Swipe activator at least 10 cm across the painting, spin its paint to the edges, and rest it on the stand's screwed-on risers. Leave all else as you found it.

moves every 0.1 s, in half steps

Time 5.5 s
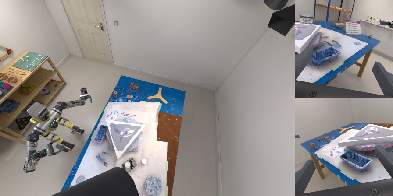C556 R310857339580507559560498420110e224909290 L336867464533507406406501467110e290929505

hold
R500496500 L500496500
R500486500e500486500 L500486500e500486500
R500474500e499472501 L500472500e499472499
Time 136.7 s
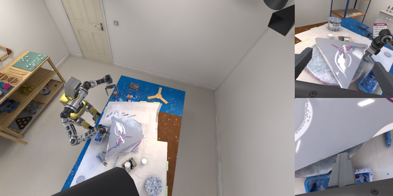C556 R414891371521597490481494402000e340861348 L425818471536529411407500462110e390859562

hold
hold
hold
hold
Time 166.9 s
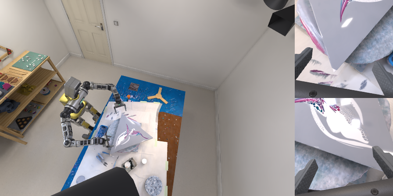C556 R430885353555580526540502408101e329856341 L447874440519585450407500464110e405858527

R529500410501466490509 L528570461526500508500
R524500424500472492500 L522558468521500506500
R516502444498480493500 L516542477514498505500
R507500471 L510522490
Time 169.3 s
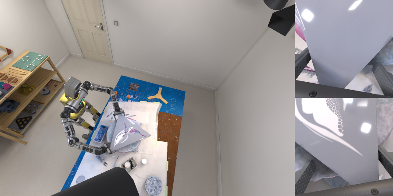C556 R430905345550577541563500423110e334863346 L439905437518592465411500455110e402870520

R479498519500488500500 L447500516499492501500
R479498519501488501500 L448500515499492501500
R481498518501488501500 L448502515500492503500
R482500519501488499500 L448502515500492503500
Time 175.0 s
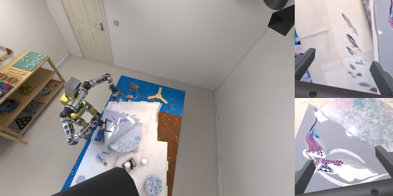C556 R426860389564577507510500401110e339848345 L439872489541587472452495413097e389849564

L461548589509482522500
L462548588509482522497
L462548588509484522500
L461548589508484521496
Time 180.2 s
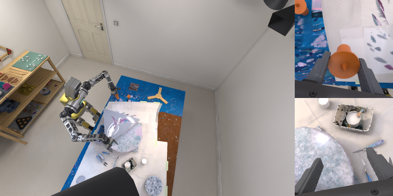C556 R442863332546585475452500412080e349841352 L425882504523596485464494407049e380848574

L533460405491516483500
L533462405491516483500
L532462404491518483500
L532462404492518482500
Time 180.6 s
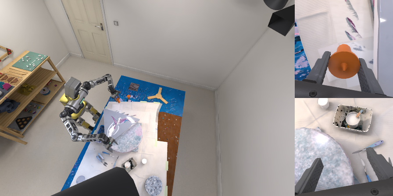C556 R442863332546585475452500412080e349841352 L432873483532591475452493413049e393849560

L533462405492518482500
L533462405492518485500
L532460404491518483500
L532460404491518483500
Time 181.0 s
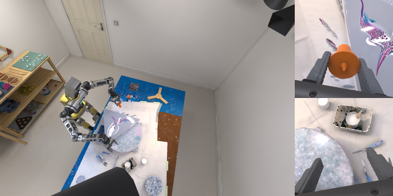C556 R442863332546585475452500412080e349841352 L439864462539585465439496421049e402848544

L533460405492518482500
L531462408492516482500
L524468424492514488500
L519476444494510492500
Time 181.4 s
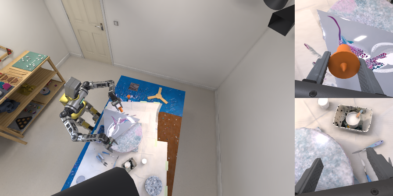C556 R442863332546585475452500412080e349841352 L446856442543579456430499429049e406845530

L512488470496506493500
hold
L499500501
hold
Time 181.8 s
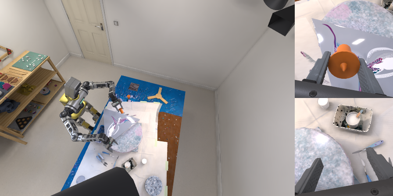C556 R442863332546585475452500412080e349841352 L447855439545576453428500431049e407844527

hold
B495500506
B486500516
B475499528
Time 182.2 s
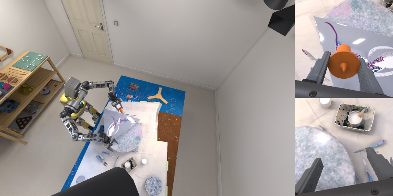C556 R443863335547585476454500411080e349841354 L446855442545577454429500429049e403844530

R499496504 L497496503 B465499539
B457498549
R500498503 L499498504 B450498557
B443497564
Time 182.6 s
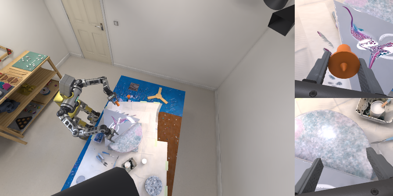C556 R443863361550585483467500406080e348841365 L430855467551576461440500420049e375844547

R499498501 L499500501500498500500 B438496569
B435495574
B434495576
R500500500 B434495576
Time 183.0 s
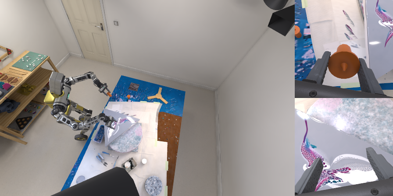C556 R435863399552585494489500401080e341841382 L398855499559576474460500408049e327844566

B435496574
B438496571
B442496566
B448497560
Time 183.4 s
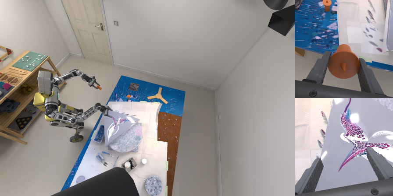C556 R419863434552585506511500401080e331841397 L361855524563576488481500402049e277844573

B455498551
R501502499 B463498542
B472499532
R503502497 L503500497 B482500521
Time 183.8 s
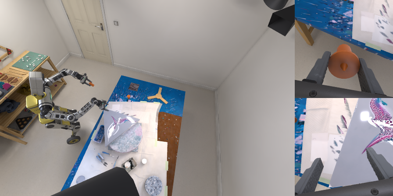C556 R406863452551585513524500403080e324841404 L336855534564576496495500400049e247844571

R501502499 B492500509
R503502497 L504502498 B501500504
L504502498501502501500 B509500506
B516500512
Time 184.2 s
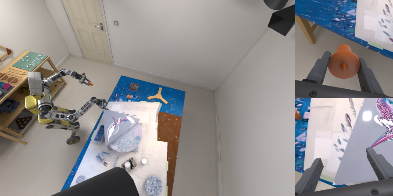C556 R405863456551585514527500404080e325841406 L334855536564577498497500400049e244844571

B522500519
B528501524
R500502503 B534501529
L500500503 B540501534
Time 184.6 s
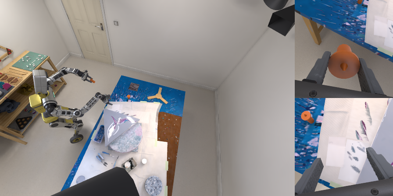C556 R415863476550585518533500406080e338841420 L339855551564577503503501400049e246844579

B546502539
R500500503 B551502543
B556503547
B559503551
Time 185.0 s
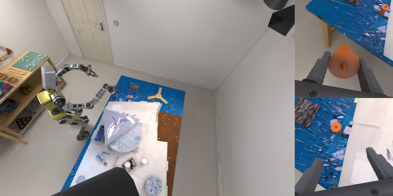C556 R430863514547585524546500411080e361841449 L345855578563577511516501401049e249844594

B563503554
L499500501 B566503556
B568504557
B570504559
